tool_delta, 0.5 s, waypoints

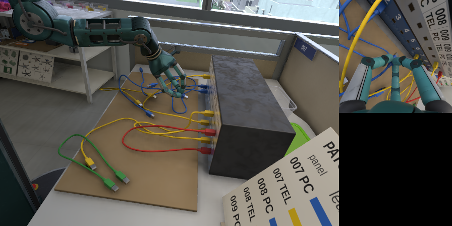R 66 355 652, 64 74 -22, 7 -34 -94, 4, tips 0 -15 152, 1 0 148, -13 8 152. Base. Camera 442, 4 57 82, 100 -7 0

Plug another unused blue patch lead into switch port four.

R531490553511515484496t500511495i495497498m513492493 B500500500
